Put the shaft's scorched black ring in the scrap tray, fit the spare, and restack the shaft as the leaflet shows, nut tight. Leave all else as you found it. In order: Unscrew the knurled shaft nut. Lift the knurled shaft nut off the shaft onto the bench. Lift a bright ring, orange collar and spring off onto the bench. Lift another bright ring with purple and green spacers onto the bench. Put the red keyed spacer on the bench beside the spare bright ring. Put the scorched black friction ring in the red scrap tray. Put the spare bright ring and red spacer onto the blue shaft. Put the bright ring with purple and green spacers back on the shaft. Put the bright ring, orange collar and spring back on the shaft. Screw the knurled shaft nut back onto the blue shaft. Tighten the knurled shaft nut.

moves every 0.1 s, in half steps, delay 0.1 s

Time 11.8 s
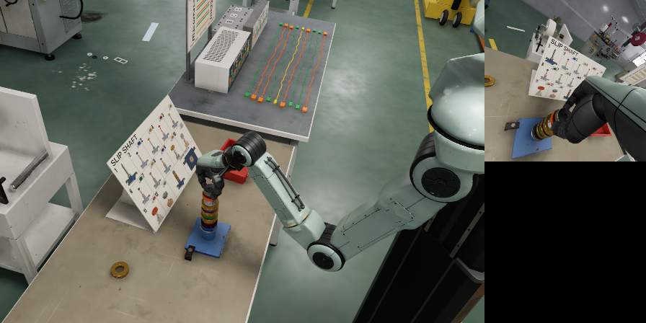C541 R496731484501600500428500569019t527529648i520583650m508553579r487549571e578726430

R503498505499412502500t493518495m500501498r500501498
R503500508499412502500
R502500510499422502500
R501498508499456502500r499501499
R499498510
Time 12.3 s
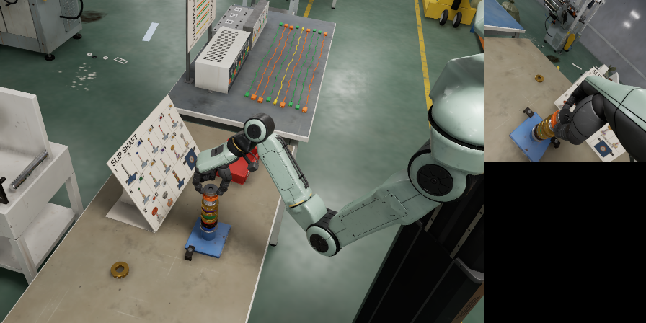C541 R496731483500600500400500496020t522528648i520581649m508554576r487550568e578723441

R499498510500498500500
hold
Rt496520495m500500499
R499500510500502500500t497513497i502488497
Rt499503500i500497500m500500501
Rt500499500i500501500m500500501
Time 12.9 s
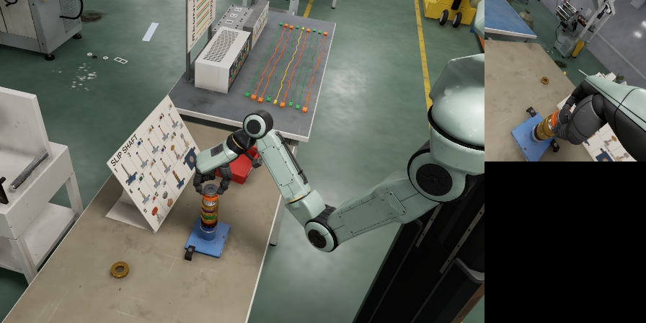C541 R496731483500600500401500490021t522528648i521582650m508554576r486551567e577722442

R501500508
Rt499499500
Ri499500500
R500500503500512500500t499497500i499502500
R502500501500544500500t498494500i499507500m500499505r500498504
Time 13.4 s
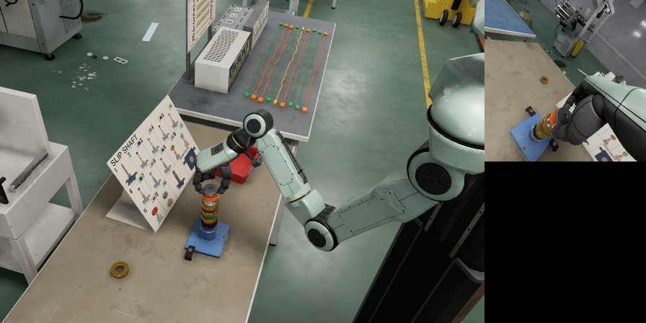C541 R496731484500600500400500491025t522525649i520585650m508554577r486551567e577722442

R501500498500574500500t498495500i500508500m500500507r501497507
R500500497501584498500t498498500m500500507r501497508
R500500497501584498500i500501500m500500507r500499507
R498500499501584498500m500499506r500500505
R500500500501584498500
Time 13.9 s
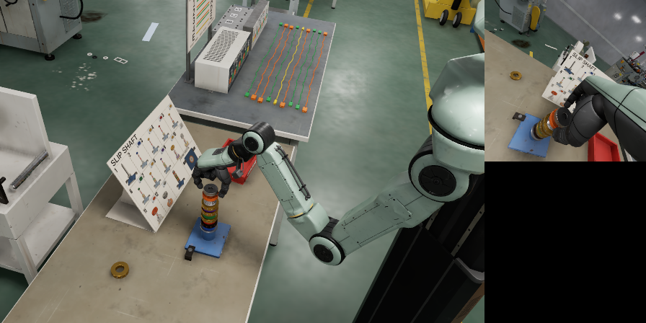C541 R496731484500600499413501550033t520521648i520593650m508553585r487548576e580726433

R500498500503584500500r500500502
R498498499503586500500m500500501
R498500499501586498500
R498500499501558498500
R498498499501522498500
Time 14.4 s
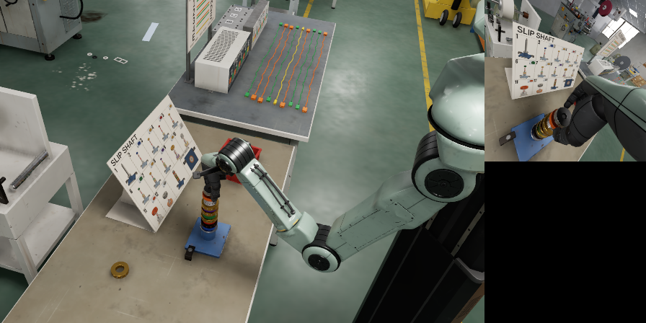C541 R496731484499600499481500598032t520521648i519592650m508552589r486548579e570723427

hold
hold
R501500498500502500500t500501500i500499500
R500500500t500504500i500496500
Rt499508500i500492500
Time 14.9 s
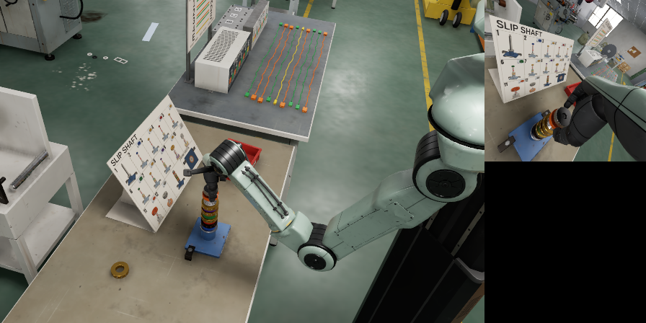C541 R496731484500600500486500599031t520521648i519591650m508552589r486548579e570723427

Rt500510500i501490500
R500500500500498500500t500507500
Rt501506499i501493499m500500499r500500499
Rt501516496i502484496m500500496r500500497
R500500500500494500500t502525493i504474492r500500496
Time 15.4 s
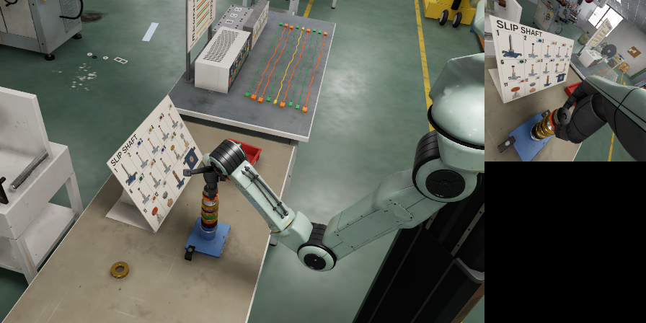C541 R496731484500600500486500599021t520528649i520584650m508552589r486548579e570723427

R500500500500462500500t502525493m500500496
R500500500500430500500t502528492i504472491m500500496r500500497
R500500500500416500500i504473492m500500496r500500497
R500500500500414500500t502527492m500500496r500500497
R500500500499414502500m500500496r500501497
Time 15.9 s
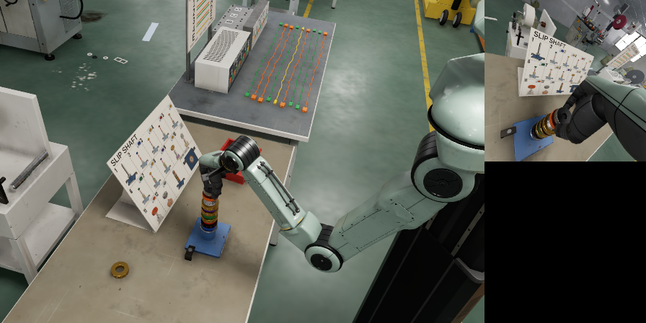C541 R496731484501600500438500579019t520529648i520583650m508552582r486548573e578726430

R500500500499414502500m500500496r500501497
R500500500499414502500
R500500500499414502500m500501497r500501497
R500500500497412500500
R500500500497424500500
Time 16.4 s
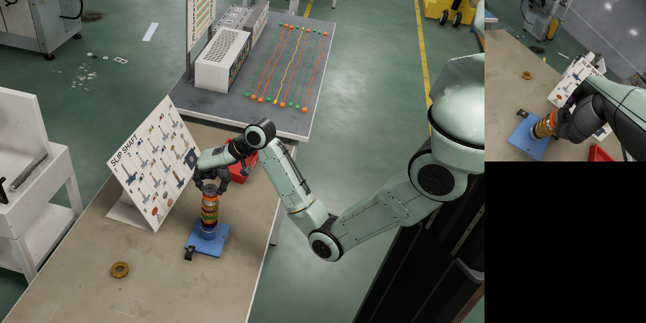C541 R496731484500600501400500508019t520529648i520583650m508553577r486550569e578723441

R500500500497456500500r500502499
hold
hold
R503498500t501525493i504475493
R508496499500502500500t501511498i502489498
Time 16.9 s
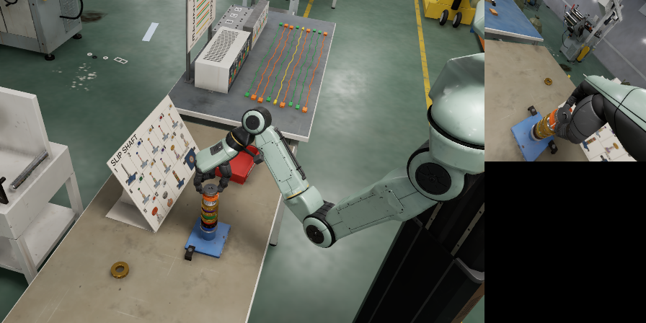C541 R496731484500600500402500481020t520530648i520583650m508553576r486552568e576721445

R524494484500506500500t500499500i500499500
R545496470500512500500i500499500
R562498471500514500500t501496500i500496499
R570498492500514497500i501492499
R560500523500516497500t500497500
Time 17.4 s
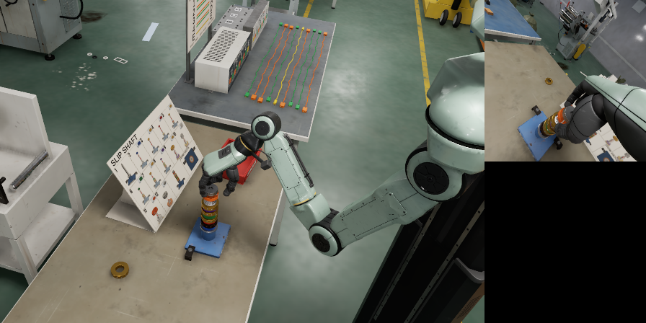C541 R505730479499600500401499488026t520529648i520594651m508553576r486552568e584725439

R537502545498516499500t500494501i499497499m500500502r500499502
R507502551498516499500t500491500i499506499m500499507r500498506
R479500540500516497500t500493500i500507499r500499506
R458498522501514498500i499508500m500500507r500499507
R446500501501514498500i499510501m500500507r500499506
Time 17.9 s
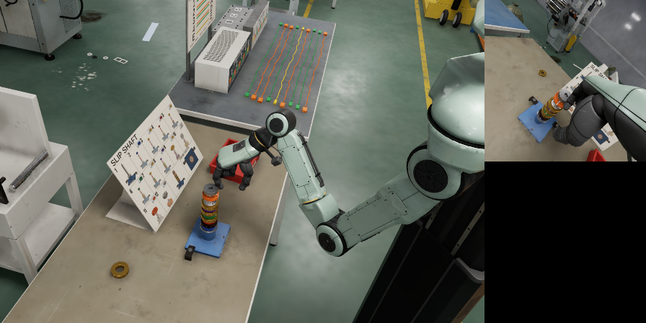C541 R509730489500600499400500503030t520520648i520585649m508552582r486550573e583724442

R447502476500514500500i500512502m500500503r500498505
R457502452500512500500i500511501m500500503r500499503
R483500437502512501500i501505500m500500502
R512498437502514501500i501500500
R539498457500514500500i501498500
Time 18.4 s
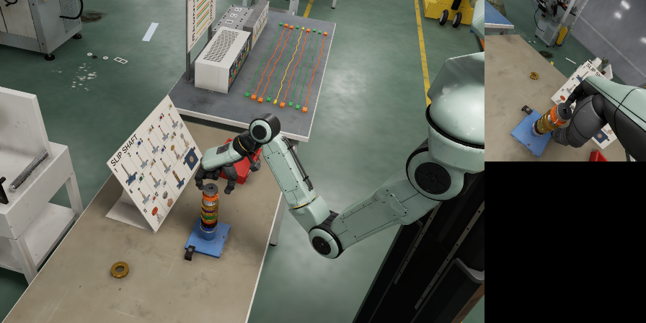C541 R500730482500600500401500514037t520519648i519599650m508552588r486548579e581725437

R553500482500514500500i501494500
R550502509500514500500i500492500
R543502529498516499500i498489500
R523500549500518497500i496489500
R497500558500518497500i497498500
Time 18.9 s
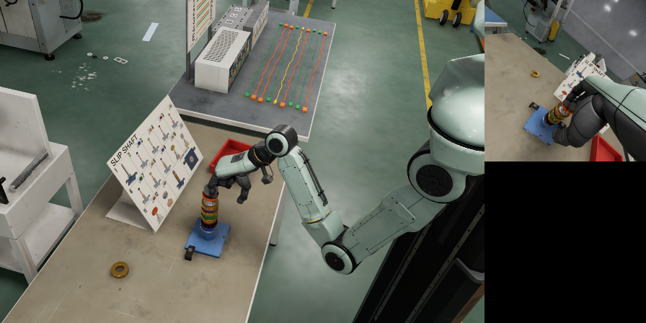C541 R510730477499600500403499526034t520519648i523592650m508552589r486548579e589729431

R466502545498518499500i497502500
R446504522500516500500i497506500
R441502492501514498500i497509500
R447500467501514498500i498510500
R465502443500512500500i499504500
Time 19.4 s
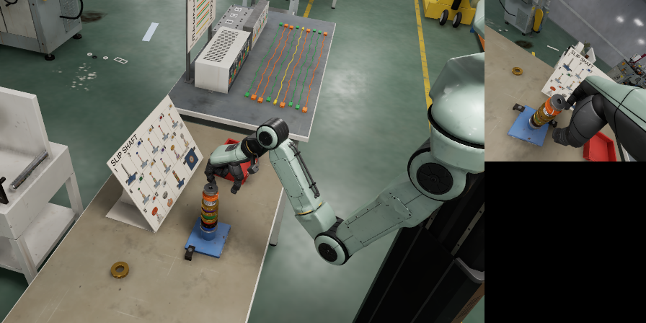C541 R504729487500600500409500541034t520519648i519592650m508552589r486548579e583726435

R493500438502512501500
R522500447502512501500i500496500
R544500464500512500500i501492500
R554500489498514499500i501488500
R554500514498516499500i499485499
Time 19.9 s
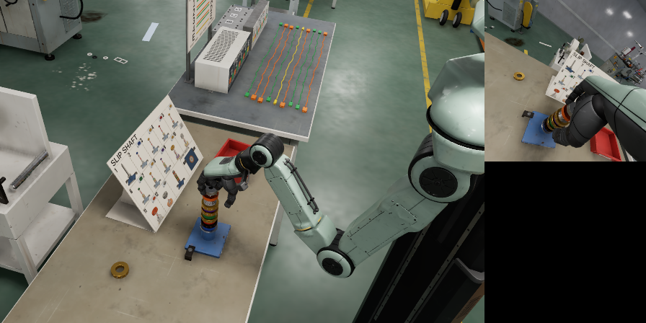C541 R504729472499600500414499552039t520519648i521602650m508552589r486548579e587729425

R537500543500518497500i497490499
R511502554498518499500i497498499
R481502550498518499500i498502500
R457502534501516498500i498505500
R444502510501514498500i498509501
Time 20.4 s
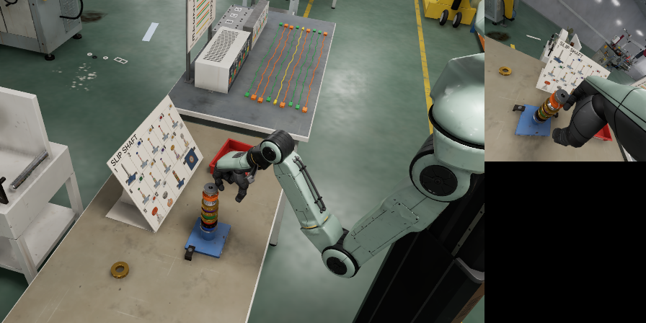C541 R508729483500600499424500565029t520519648i520584649m508552589r486548579e585728429

R441502486500512500500i498510501
R450502457500512500500i499505501
R472500441501512498500
R501498440500512500500i501495500
R529500451500512500500i501491500
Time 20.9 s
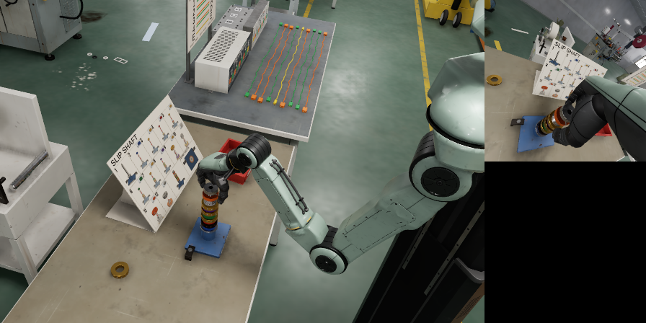C541 R497729476500600500433500574039t520519648i518603650m508552589r486548579e580727425

R548500472500514500500i500487500
R555500497498516499500i498486499
R549502526498518499500i497490499
R528502548498518499500i498499499
R497502553500516497500i498503500
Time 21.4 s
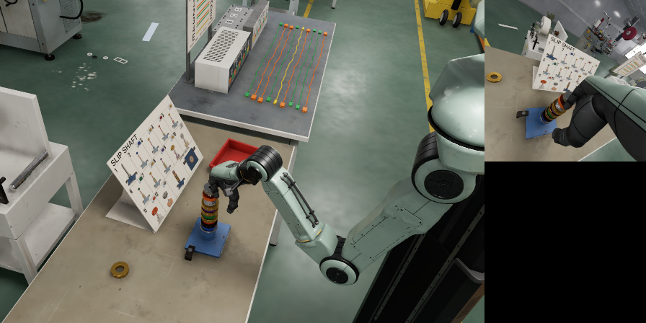C541 R507729473499600500442500582031t520519648i520585649m508552589r486548579e585729423

R471502546500516497500i498506500
R450502528500514500500i498510501
R438502507500514500500i498511501
R439502476500512500500i499506500
R457500452500512500500i500501500
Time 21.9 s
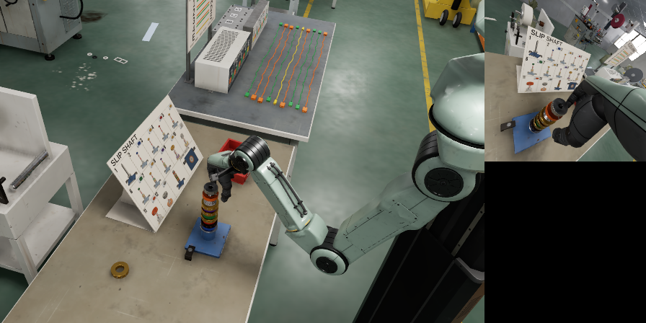C541 R499729482500600499456501590036t520519648i518597650m508552589r486548579e575725427

R484500442500512500500i501497500
R511500444500512500500i501492500
R535500459500514500500i500488500
R551500481500516500500i498487500
R552500510498518499500i497494500
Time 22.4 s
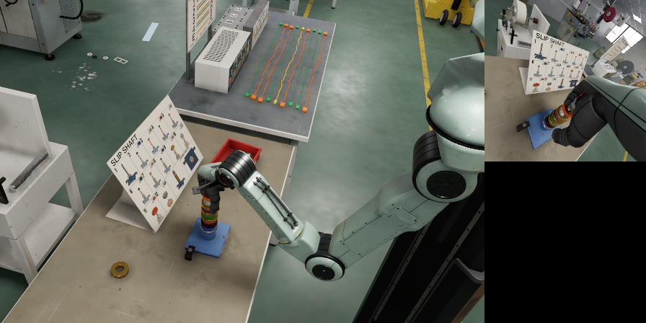C541 R498729469499600500466500594033t520519648i521591650m508552589r486548579e577727421

R538500535498516499500i498500500
R511502549500516497500i499503500
R486504554500516497500i499506500
R462502544498514499500i499508500
R445500530500510500500i499508500
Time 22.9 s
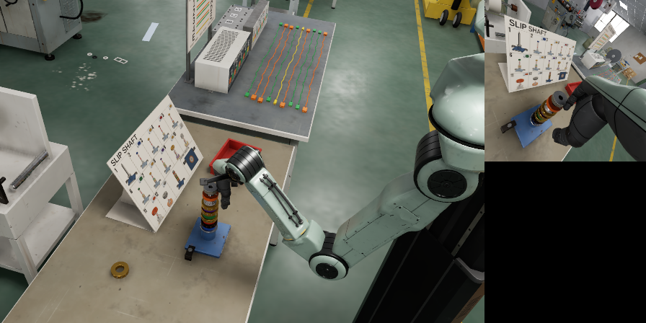C541 R504729479500600500481500598033t520519648i519590650m508552589r486548579e574725425

R459502523500506500500i500502500
R481502518
R498500511i501499500
R502498504502500501500
hold
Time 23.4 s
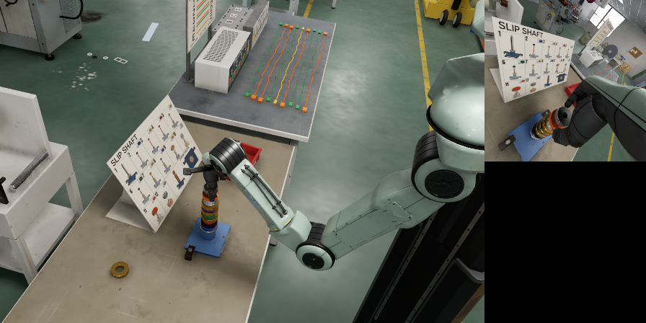C541 R496729484500600499485501599035t520519648i519594650m508552589r486548579e569723428

hold
hold
hold
R502496501t499503500i500497500
Rt499507500i500493500
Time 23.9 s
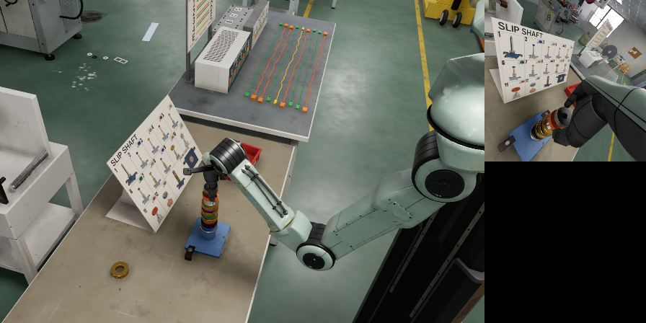C541 R496729484500600500485500599035t520519648i519594650m508552589r486548579e569723428

R500498500t499510500i500491500
Rt500510500i501489500
Rt500510500i501490500
Rt501500500i501499500
Rt501505498i501494498m500500497r500500497
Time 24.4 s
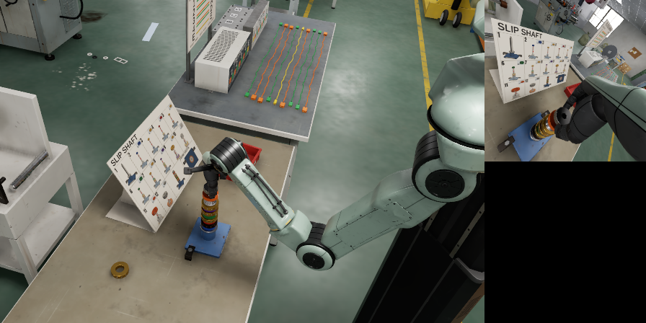C541 R496729484500600500485500599021t519528649i520584650m508552589r486548579e569723428

Rt501511497i501488497m500500496r500500496
Rt501512497i501488497
R500498500500494500500t501515497i501486497m500500496r500500497
R500498500500462500500i502486497m500500496r500500497
R500498500500430500500m500500496r500500497
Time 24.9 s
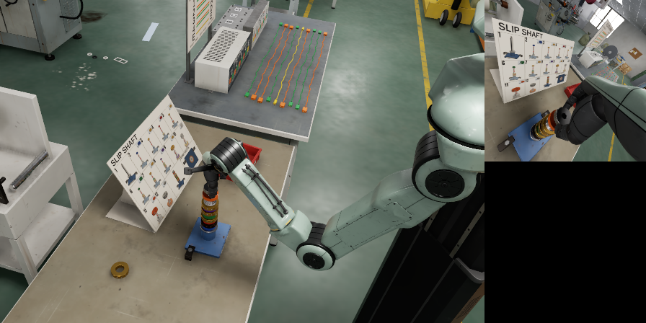C541 R496729484500600500483500599020t519528648i520583649m508552585r486548575e569723428

R500498500500416500500m500500496r500501497
R500500500499412502500t502514497m500500496r500501497
R500496500499422502500
R501482498499458502500m500501497r500501497
R495470490500488503500
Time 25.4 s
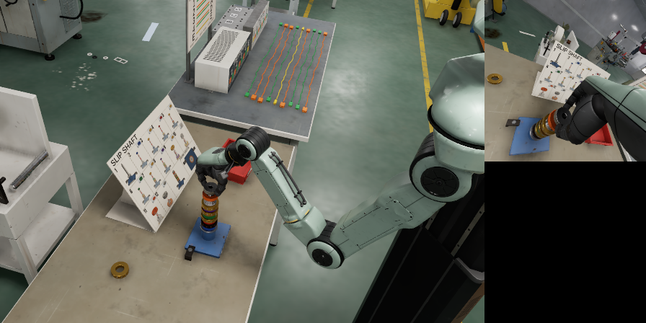C541 R496728484501600500419501559020t519529648i520583649m508553578r486550570e578725433

R480466465
R464472437500502500500t502514497m500501499r500502499
R453494420498506499500
R450522414
R455552424500504500500
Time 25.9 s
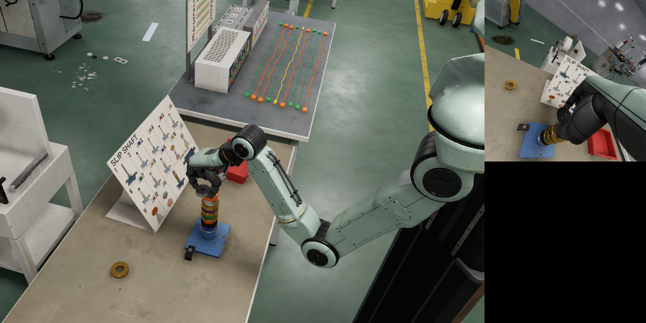C541 R489723472500600500420500559021t519529648i520583649m508554576r486552568e573724429

R464574437500504500500
R472588450499504502500
R477596459499504502500
R479600463500504503500
R479600463500504503500
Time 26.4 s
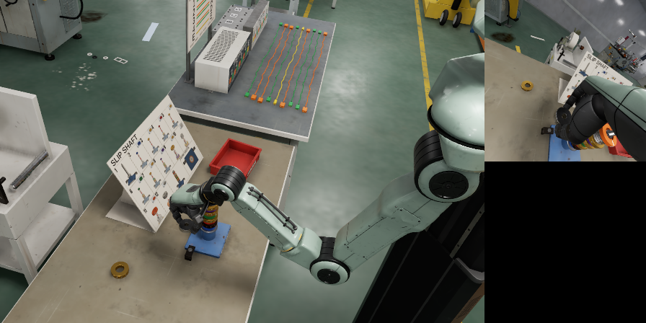C541 R479746455501600500422501563021t519529648i520583649m508554576r486552568e580728418

R480600465
R482600466500504500500
R480600465
R482594469500504503500
R489582480
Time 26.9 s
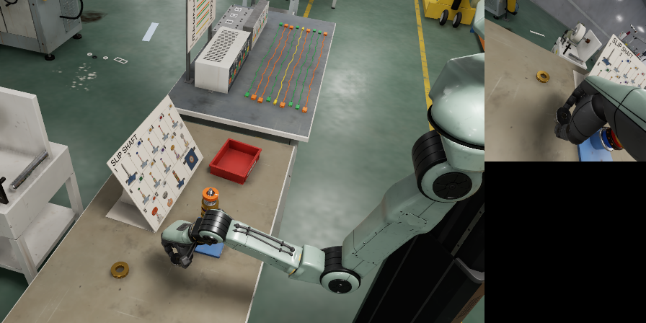C541 R474774445501600500424501565021t519529648i520583649m508554576r486552568e583729414

R495562490
R500538497
R502520501
hold
hold
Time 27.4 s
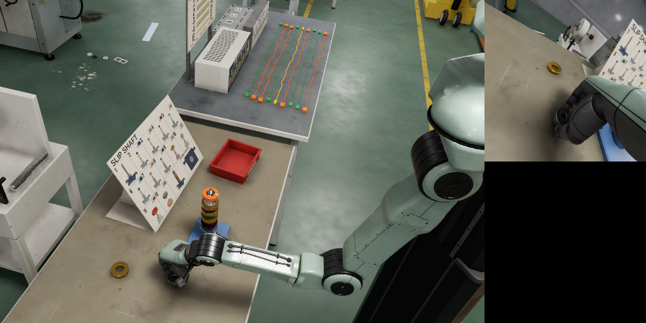C541 R472786442500600500425500566021t519528648i520583649m508554576r486552568e583730414

R502500501500502500500t502513498i502488498
Rt501506499i501495499
R500500500t499500500i499500500
Rt500499500i500501500
hold
R500496500t500499500i500501500
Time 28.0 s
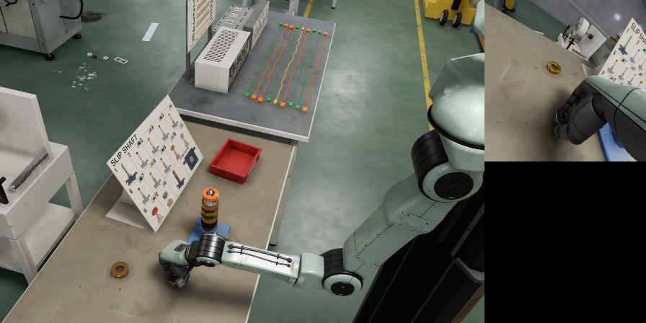C541 R472786442500600500425500567024t519527648i520585650m508554576r486552568e583730414

R502472501t500498500i500502500
R510446501499500502500t500494500i500506500m500499502r500499502
R543442505495504506500t500491500i500510500m500499507r500498506
R577454508490508512500t500490500i499510500r500499506
R597468510487508515500m500500507r500499507
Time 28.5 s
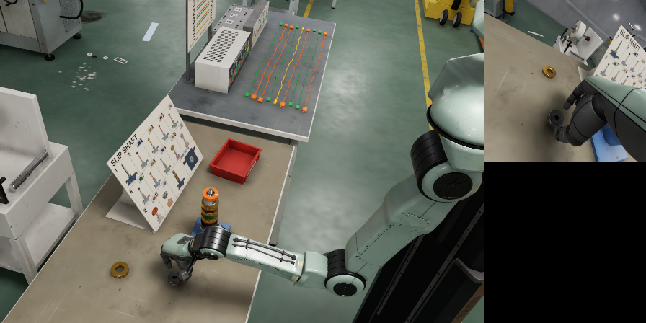C541 R476777443498600498426499567032t519521648i520591650m508553578r486551570e587731413

R601472511487508515500i500503500m499500507r500499506
R599472514487510515500m499499506r500498505
R595470521487512515500
R590464533486512517500m500500502
R583456542486510517500
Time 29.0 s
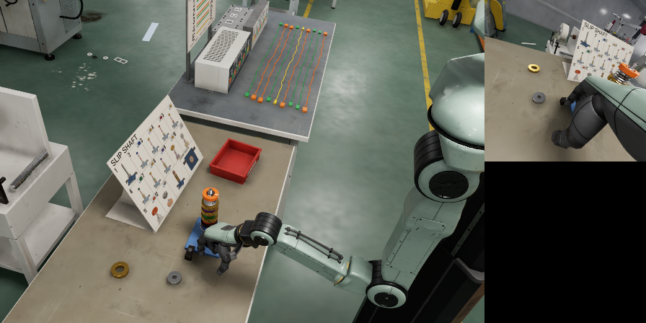C541 R502768447482597487433497574041t519515648i520598650m507552589r486549579e616733408

R570452550487510515500
R557452557487510515500
R540452567487510515500
R527452576487512515500
R506454585486512517500
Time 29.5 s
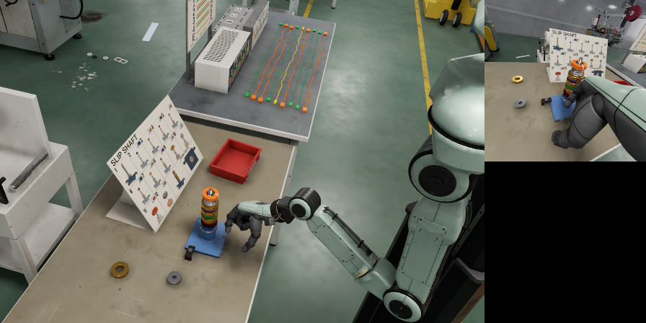C541 R519753463463590476441497581042t519514648i520598650m508553589r486548579e621733400

R487460589487512518500
R470468590488510516500
R460474587487510515500
R445484561490510512500
R430496526494508510500
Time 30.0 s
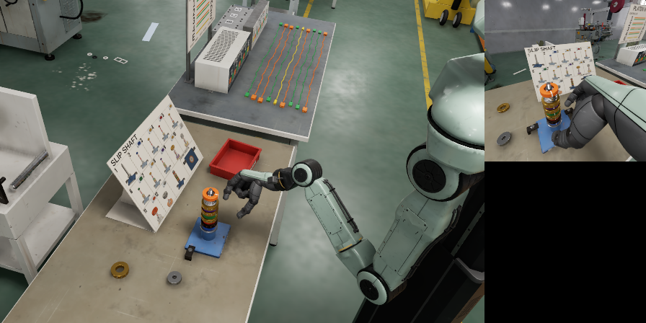C541 R512743486447579469450500587041t519515648i520598650m508553589r486548579e606733416

R429506497
R442512479
R464510480
hold
hold
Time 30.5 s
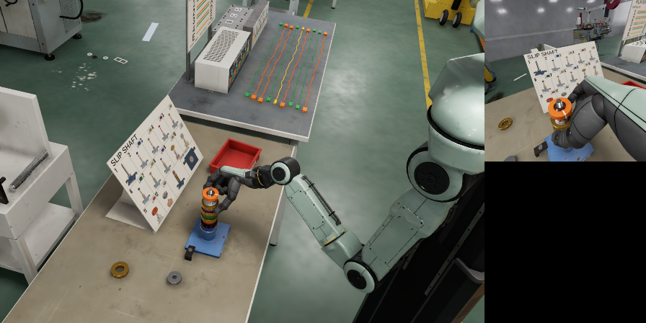C541 R497744485444577469452500588041t519515648i520598650m508553589r486548579e603733419

hold
Rt500501500i500499500
R498500499499502502500t500504500i500496500
Rt500508500i500492500
R500500500500500500500t500510500i500490500
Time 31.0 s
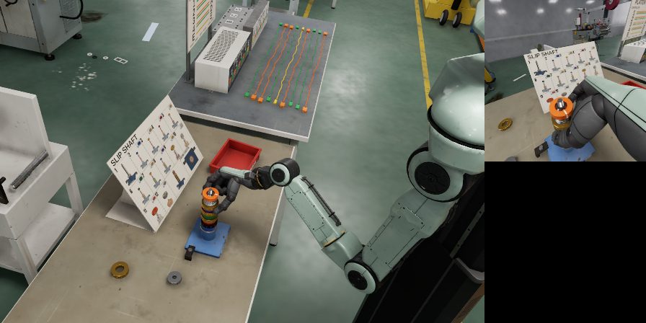C541 R497745485443576469453500588040t519516648i520597650m508553589r486548579e603733418

Rt500506500i500493500
Rt501504499m500500499
Rt501512498i501487498m500500496r500500497
R500498500t502520496i503479496r500500496
R501488498m500500496
R501472498t502522496i503478495m500500496r500500497
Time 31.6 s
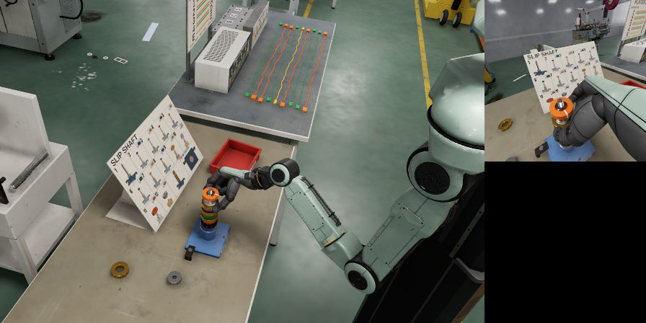C541 R497744485443577469453500588030t519522648i520590650m508553586r486548576e603733419

R500450500m500500496r500500497
R500436500m500500496r500500497
R500428500t502522496m500500496r500501497
R507428501r500501497
R539444497m500500497r500501497
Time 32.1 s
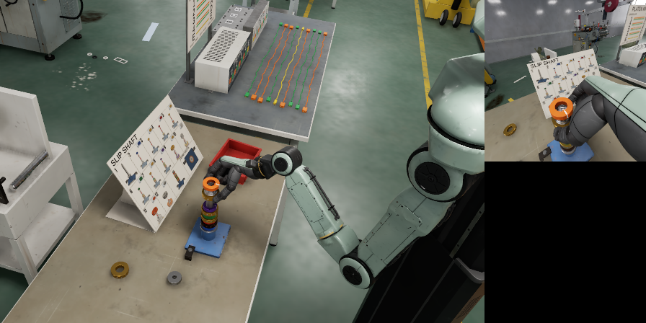C541 R497729485443576470453500588029t519522648i520589650m508553579r486549572e598732424

R573468492m500501497r500501497
R583514490
R574556490
R558588492r500502499
R542602494
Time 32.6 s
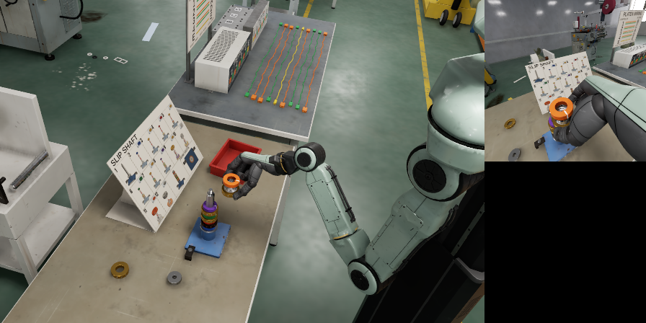C541 R515732483443576470453500588030t519522648i520589650m508554576r486550568e609734412

R532606496
R531604495
R531604495
R532604496
R530604496
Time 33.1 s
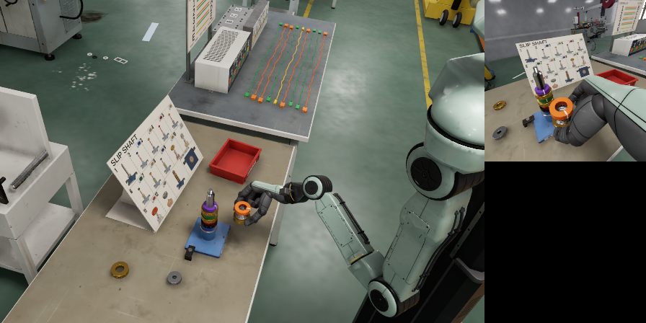C541 R523758482443576469452500588030t519522648i520589650m508554576r486552567e616733401

R530602496
R521586497
R511568499
R506542500
R503522500
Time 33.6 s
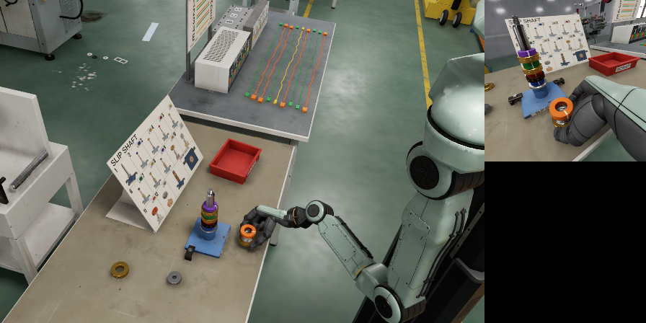C541 R529783481443576469452500588030t519522648i520589650m508554576r486552567e617733397

R500508500
R500502500
hold
hold
R498504499t500511498i501489498
Rt500501500i500500501
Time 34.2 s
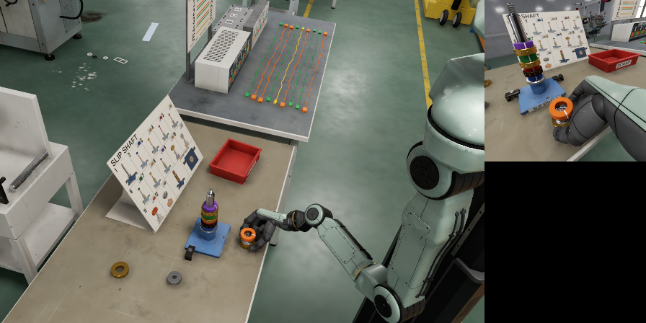C541 R530786481443576469452500588030t520522648i520589650m508554576r486552567e617733398

Rt500499500i500501500
hold
Rt500499500i500501500
Ri500501500
Rt500495500i500505500m500500501r500500501
R504500501t499492500i500509500m500499506r500498505
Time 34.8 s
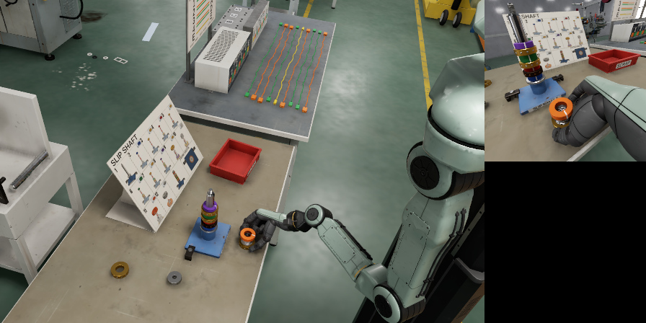C541 R530786481443576469453500588033t521520649i520591650m508554576r486552567e617733398

R525486511t498492500i499510500m500498509r500499506
R541466522m500498509r500499506
R539438528t499500500i499500500m500500507r500499506
R523416525t500502500i500498500r500498505
R496406517m500501503r500498504
